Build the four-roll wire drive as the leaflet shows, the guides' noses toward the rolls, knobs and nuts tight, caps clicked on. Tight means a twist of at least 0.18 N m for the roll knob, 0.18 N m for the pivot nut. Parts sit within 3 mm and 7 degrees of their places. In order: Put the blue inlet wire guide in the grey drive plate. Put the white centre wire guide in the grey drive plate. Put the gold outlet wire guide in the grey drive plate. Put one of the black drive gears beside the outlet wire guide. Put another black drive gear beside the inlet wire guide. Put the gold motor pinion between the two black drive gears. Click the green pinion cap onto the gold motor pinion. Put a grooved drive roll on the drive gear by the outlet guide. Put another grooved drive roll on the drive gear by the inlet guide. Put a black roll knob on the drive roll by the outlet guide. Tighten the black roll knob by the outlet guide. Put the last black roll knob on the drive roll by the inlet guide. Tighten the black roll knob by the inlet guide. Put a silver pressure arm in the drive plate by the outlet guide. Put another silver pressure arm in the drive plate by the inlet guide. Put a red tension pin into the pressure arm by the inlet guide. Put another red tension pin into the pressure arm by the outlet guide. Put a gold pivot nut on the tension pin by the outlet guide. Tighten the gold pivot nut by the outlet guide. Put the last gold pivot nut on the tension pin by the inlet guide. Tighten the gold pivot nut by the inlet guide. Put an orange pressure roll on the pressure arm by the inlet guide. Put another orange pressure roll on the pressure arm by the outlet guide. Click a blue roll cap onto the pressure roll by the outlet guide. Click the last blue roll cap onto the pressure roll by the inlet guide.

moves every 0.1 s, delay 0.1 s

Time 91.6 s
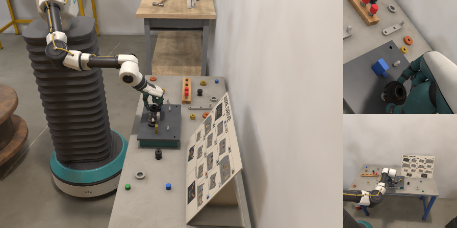C535 R479699553500600500594500533024t515519624i514572625m507544563r490542556l478541551e381640567

R499504501t499514497m500501500r499501499l500501499
R499504501
R500504502
R499504501
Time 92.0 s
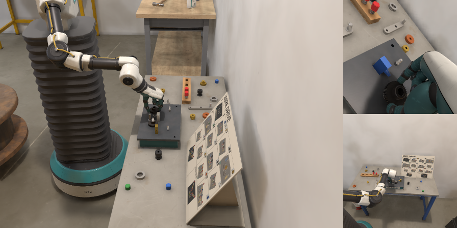C535 R479702553500600500594500533024t514519624i514572625m507545563r490543556l478542551e381641568

R499505501
R499505500
R499504500
R499504500
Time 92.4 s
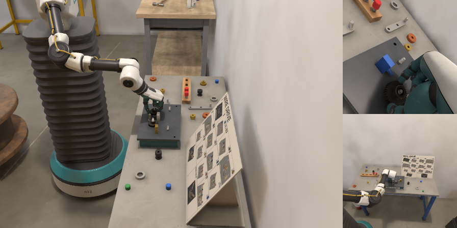C535 R479704554500600500594500533024t514520624i514572626m507545563r490543556l478542550e382643569

R499504500
R499504500
R499504500
hold
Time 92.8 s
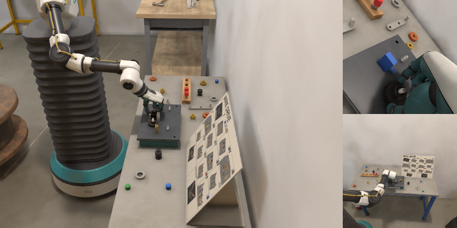C535 R479707553500600500594500533024t514520624i514572626m507545563r490543555l478542550e383644570

R499500500
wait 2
R499499500t500511498i502487497
Rt500505499i501495499
R499498500t500499500i500501500
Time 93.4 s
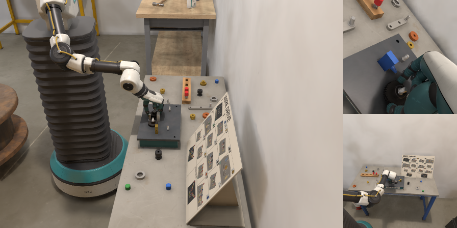C535 R479707553501600500594499533024t514520624i515572626m507545563r490543555l478542550e383644571

R499495500t500497500i500503500
R499484501t500495500i500504500
R501472504t500494500i500507500m500499504r500499504l501498503
R506465514t500497500i500505500m500499506r500499503l500499503
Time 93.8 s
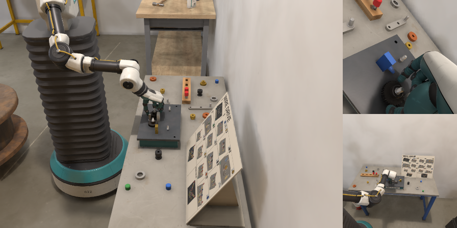C535 R479704553500600500594500533030t514516624i515577626m507545563r490543556l478542551e382643570

R511467528500500501500i500502500m500500506r500498506l501498506
R518479542i500499500m500500506r500499504l500499503
R523493552m500499505
R526501557r500500502l500500502
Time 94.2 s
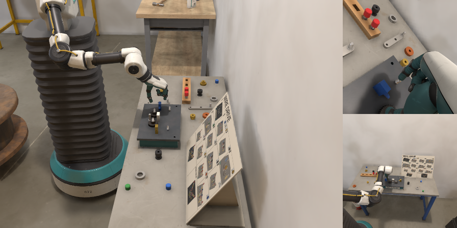C535 R484694565500600500594500533033t514514624i515580626m507544571r490541562l478540556e383643570

R526502557t501501500m500500502r500500502
R526502557r500500502
R526503557r500500502l501500501
R525503556l501500501
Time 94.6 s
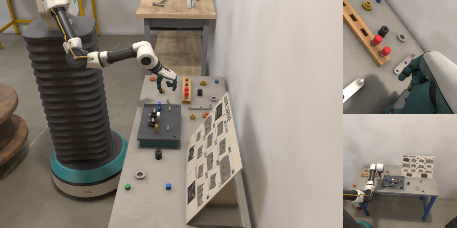C535 R495696587499600500594501533032t515514624i515579626m507544574r490541564l478540558e394655588

R524502556r500500502
R523502553l500499501
R520504547
R515508534
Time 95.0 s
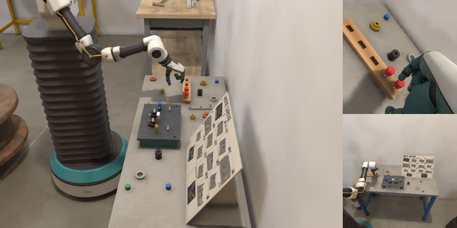C535 R504697607499600500594501533032t515514624i515579626m507544574r490541566l479539559e405660610

R509512522
R503509510
hold
hold
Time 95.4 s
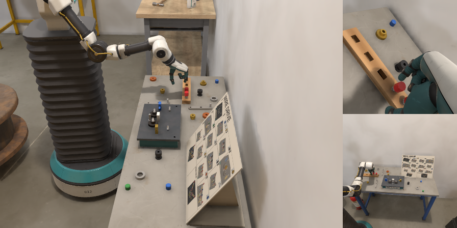C535 R509702617499600500594501533032t515514624i515579626m507544574r490541566l478539560e409660619

hold
B501500501
B506497509
R500498501 B516491525
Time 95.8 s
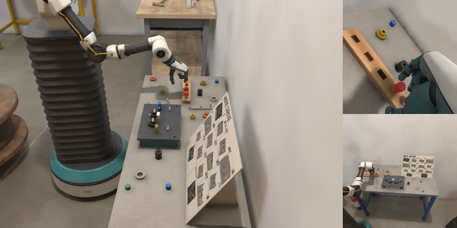C535 R509701617500600500594500533032t515514624i515579626m507544574r490541566l478539560e409660619

B527486541
B534483551
B538481556
R501500502500499500500 B536481554
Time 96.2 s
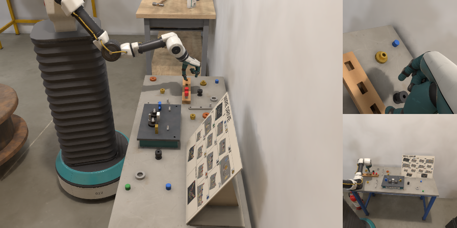C535 R525701629500600500590500543032t515514624i515579626m507544574r490541566l478539560e426659621

B530485546
B521490532
B509495515
hold
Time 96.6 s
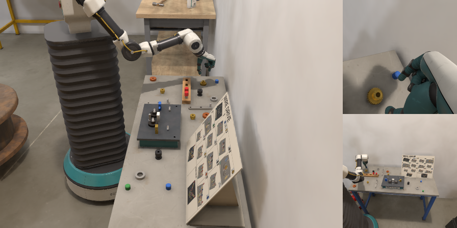C535 R545702648499600500583501556032t515514624i515579626m507544574r490541566l478539560e446660626

hold
hold
hold
hold
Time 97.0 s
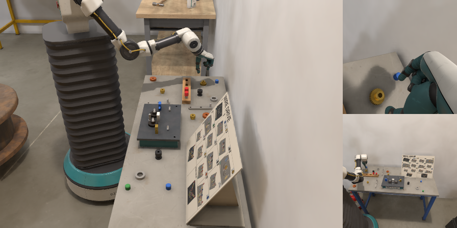C535 R544701649500600500583500556032t515514624i515579626m507544574r490541566l478539560e446660626

hold
hold
hold
hold
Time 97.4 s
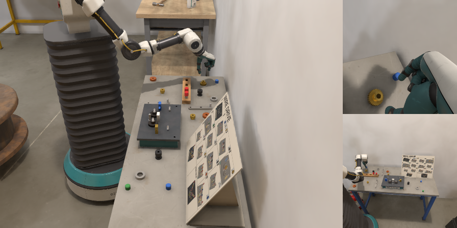C535 R545702649500600500583500556032t515514624i515579626m507544574r490541566l478539560e447660626

hold
R499505502t500505500i500495500
R499510502t500510500
R498515503t500505500i500494500
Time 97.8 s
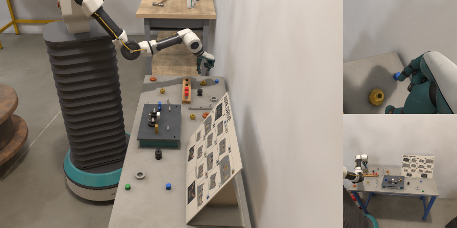C535 R545703649500600500583500556028t515517624i515577626m507544574r490541566l478539560e447660626

R498516502t500503500i500494500
R498519502t500499500i500498500
R499519501t500504500i501494499m500500499r500500499l501500499
R499518501t500503500i500498500m499500500l501500500
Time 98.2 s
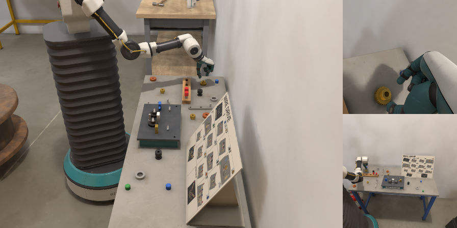C535 R544711649500600500583500556021t515521624i515571626m507544574r490541566l478539560e446660627

R499516501i500495499
R499514501t500499500i499500500m500500501
R499511501t499500500i500501500
R499505500
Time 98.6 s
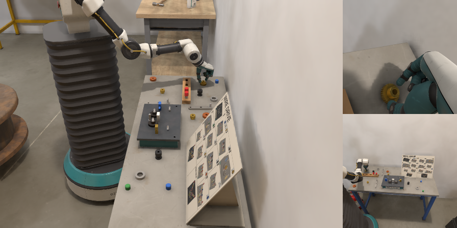C535 R544718650500600500583500556017t515524624i515568625m506544574r490540566l479539559e447660628

Rt500501500
R498498500
hold
hold
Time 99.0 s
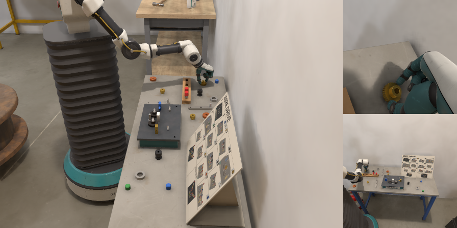C535 R544719649500600500583500556017t515524624i515569625m506544574r490540566l479539559e447660628

Rt500505500i500495500
hold
Rt500504500i500495500
Rt500504500i500495500
Rt500504500i500495500
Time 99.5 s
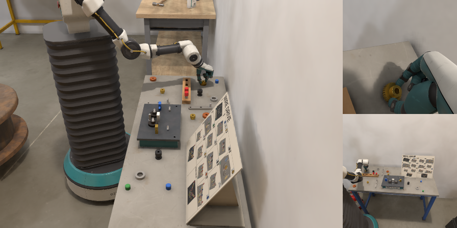C535 R544719650500600500583500556011t515529624i515565626m506544574r490540566l479539559e447660628

Rt500504500i500494500
Rt500502499i500496499
Rt501507498i502491497m500500498r500500498l500501499
Rt501512496i502487495m500500497r500500497l500500497
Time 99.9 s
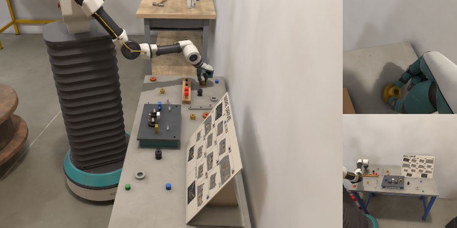C535 R544719650500600500583500556007t515531625i515563626m506544574r490540566l479539559e447660628

Rt501513496m500500497r500500497l501500497
R499492500t501514496i502488496m500500497r500500497l501501497
R498482500m500500497r500500497l501501498
R496471500500494500500m500500497l500500498
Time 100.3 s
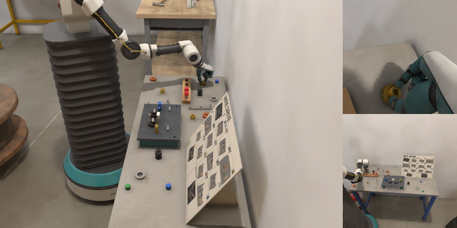C535 R544718649500600500583500556006t515531624i516561625m507544571r490540562l479539556e447660628

R492465500501484500500m500500497r500501497l500500498
R488464500501475500500
R486468500500469500500m500500497r500501497l500501498
R484472500500466500500
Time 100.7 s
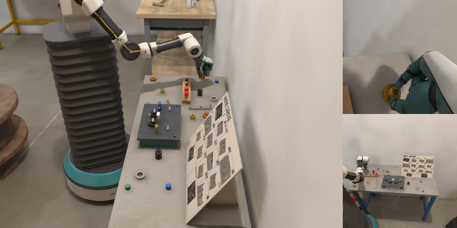C535 R542707649500600500571500570006t515531624i516561625m507544567r490541559l479540553e447660623

R484475500500465500500t502513496m500500497r500501498l500501498
R482476500501464500500
R479476500501464501500
R479477499500468501500m500501499r499501499l500501500
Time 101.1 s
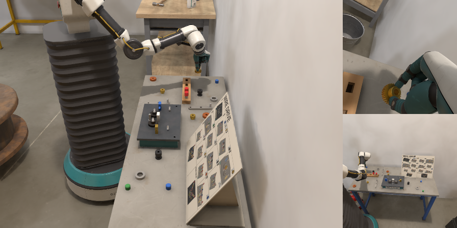C535 R536697649501600500531500595006t515531624i516561625m507544564r490542556l478541551e452656619

R481479500500473501500
R485484500500482500500
R492491500501491501500
hold
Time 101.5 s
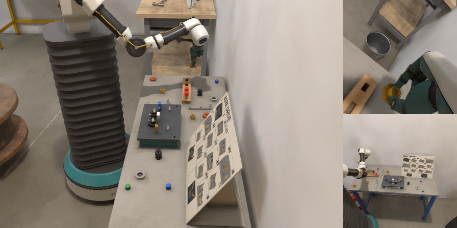C535 R529690649501600500494500600007t515531624i516561625m507545563r489543556l478542551e455653618

R499498501
hold
hold
hold
B499499499
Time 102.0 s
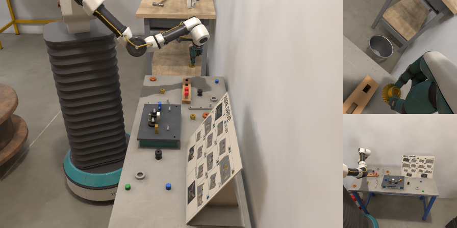C535 R528689648500600501492499600007t515531624i516561625m507545563r489543556l478542551e456652618

B496496498
B492492495
B488488492
R497498498500500499500 B484484490
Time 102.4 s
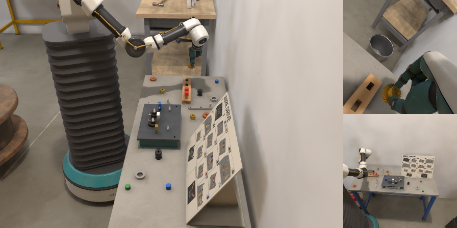C535 R527690644499600500493500600007t515531624i516561625m507545563r489543556l478542551e454652615

B481480488
B477477486
R499497501 B474475483
B471472482
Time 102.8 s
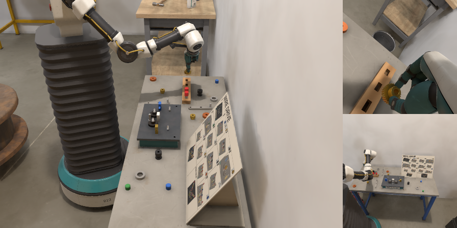C535 R520690627500600500497500600007t515531624i516561625m507545563r489543556l478542551e447653601

B469470481
B468469480
B467468479
B466467479
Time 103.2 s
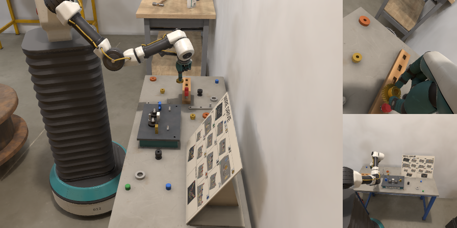C535 R508689602500600500503500600007t515531624i516561625m507545563r489543556l478542551e434653581

R499498501 B466467479
B467467479
B468469480
B470471481
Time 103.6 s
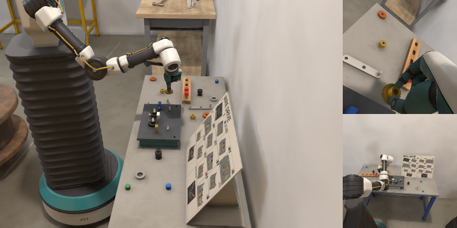C535 R495689575500600501509499600007t515531624i516561625m507545563r489543556l478542551e420652560

B472473482
B475475484
B477478486
B481481488
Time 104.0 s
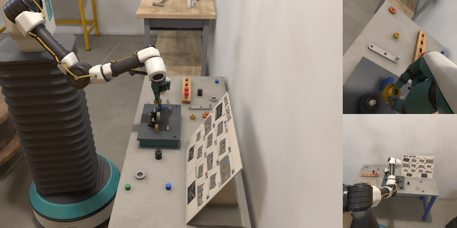C535 R482689555500600501514499599007t515531624i516561625m507545563r489543556l478542551e406652543

B485484490
B489489493
B493493496
hold
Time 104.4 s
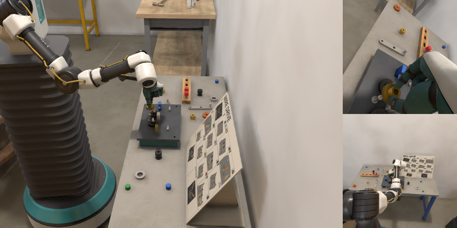C535 R475689544500600501517499599007t515531624i516561625m507545563r489543556l478542551e398652534

hold
hold
hold
hold
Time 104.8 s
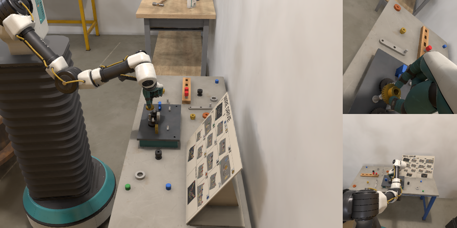C535 R475689545500600500517500599007t515531624i516561625m507545563r489543556l478542551e397652533

hold
Rt502513496
hold
hold
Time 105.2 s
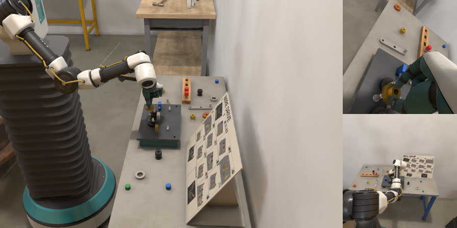C535 R475689544500600500517499599007t516531624i516561625m507545563r489543556l478542551e397652532

hold
hold
R497505500
R495511500499501500500
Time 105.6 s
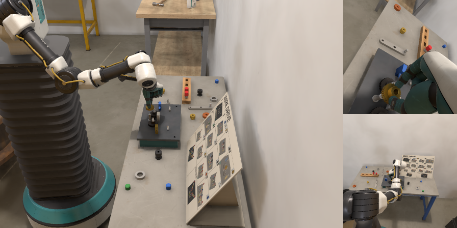C535 R475690544500600500517499599007t516531624i516561625m507545563r489543556l478542551e397652532

R495510500
hold
hold
hold
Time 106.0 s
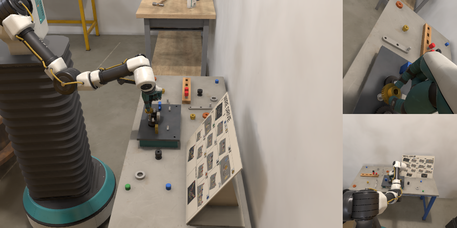C535 R474693544500600500518500598007t516531624i516561625m507545563r489543556l478542551e395654533

R499499502
R500501502
R500503502
R500503502
R500504502
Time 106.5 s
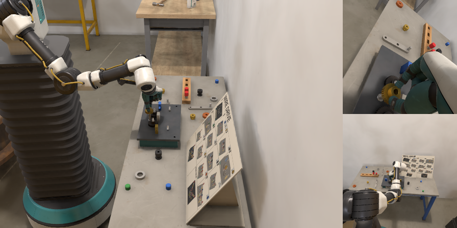C535 R474694544500600500518500598007t516531624i516561625m507545563r489543556l478542551e396654533

R499504501
R499504501
R499504501
R499504501
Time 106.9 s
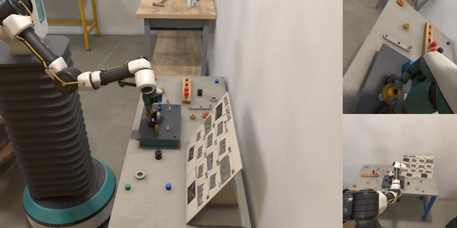C535 R474697544500600500518500598007t516531624i516561625m507545563r489543556l478542551e396654534

R499504501
R499504501
R499504501
R499504501
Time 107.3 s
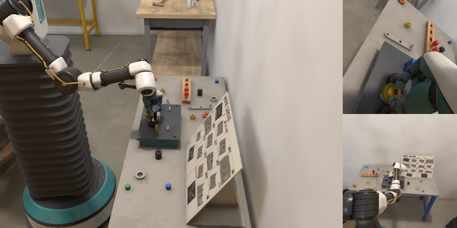C535 R475699544500600500518500598007t516531624i516561625m507545563r489543556l478542551e396654534

R499504501
R498505501
R499504501
R499504501
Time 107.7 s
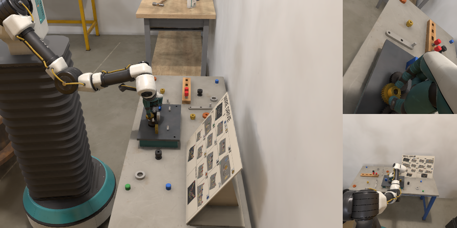C535 R475702545500600500518500598007t516531624i516561625m507545563r489543556l478542551e396654535

R499504501
R498504501
R499503500
R499501501
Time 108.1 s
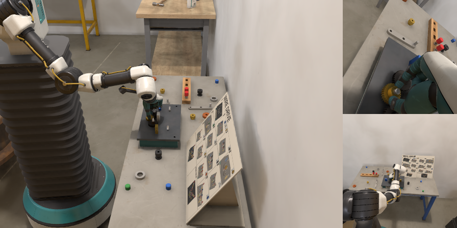C535 R475704545500600500518500598007t516531624i516561625m507545563r489543556l478542551e396654535

R499499501
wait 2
Rt501508498i501493498
Rt500501500i500499500
Rt500498500i500502500
Rt500496500i500504500
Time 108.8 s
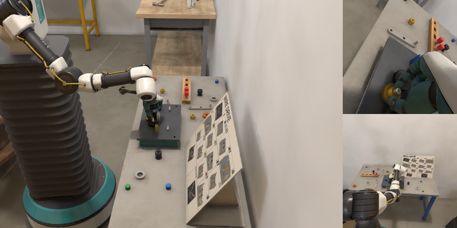C535 R475705545500600500518500598008t516530624i516562626m507545563r489543556l478542551e396654535

Rt500494500i500507500m500500502r500499501l500499501
Rm500501504r500499502l500500503
Ri499506500m500500506r500498506l500499504
Rm499500506r500499504l501498506
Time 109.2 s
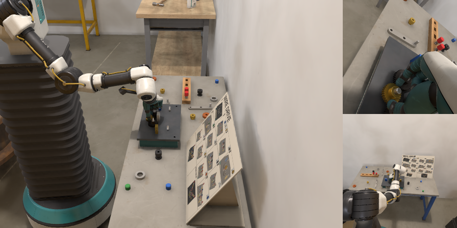C535 R474705545500600500518500598017t516524624i516567625m507546566r490542558l478542553e396654535

Rm499499504
R499498501t499500500i499502500m500500502r500500502l501500502
R499493500m500500502l501500502
R499481499m500500502r500500502
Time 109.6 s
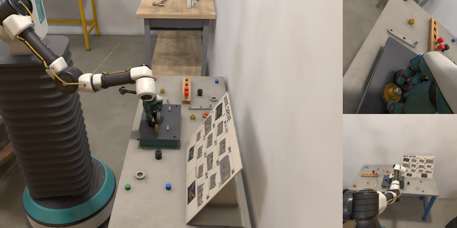C535 R474705545500600500518500598019t515524624i515570625m506545571r490541562l478540558e396654535

R498471491501504500500r500500502
R494468475501513500500i500499500m500499501r500500502l500499501
R490475459500522501500i500498500m500499501r500500502
R488488448500530501500
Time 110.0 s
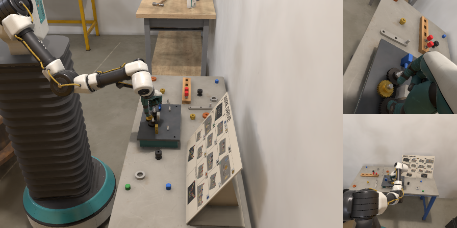C535 R473695538500600500529500596019t515524624i515571625m506544573r490541565l478539560e393654529

R488500444500535500500m500500501
R488506444500537500500
R489506447500538500500
R489506449500538500500
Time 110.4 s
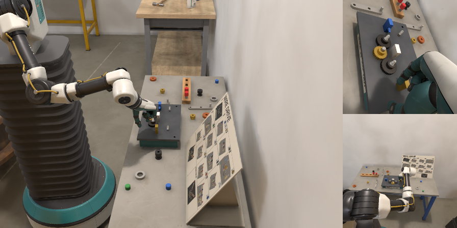C535 R469695515499600500570500571018t515524624i515570625m506544574r490541566l478539560e378653511

R489506450499538499500
R489507450499538499500
R490506450500538500500
R490507448500538500500
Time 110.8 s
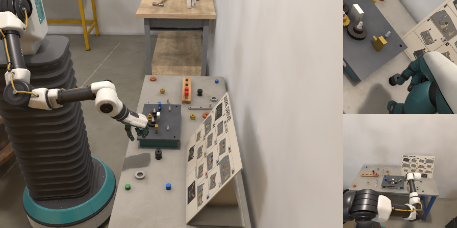C535 R465698497500600500595500533018t515524624i515570625m506544574r490541566l478539560e364649499

R489507447499538500500
R488508445499538500500
R489508445499536500500
R490509448499531501500
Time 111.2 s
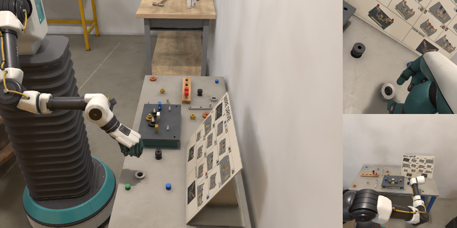C535 R460701473500600501597500474018t515524624i515570625m506544574r490541566l478539560e358646494

R491511456499525501500
R493514469499516501500
R495514481499509500500
hold
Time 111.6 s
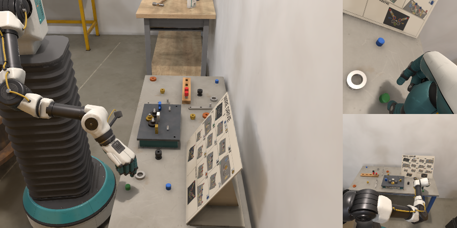C535 R457706456500600501585501447018t515524624i515570625m506544574r490541566l478539560e360647495

R498501499
hold
R499499501
hold
R500505501
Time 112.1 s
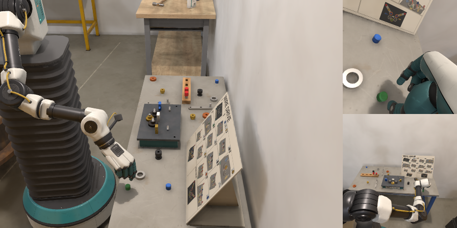C535 R457708455500600500584500446018t515524624i515570625m506544574r490541566l478539560e361648496

R500513501
R500521501
R500524501
R500523501
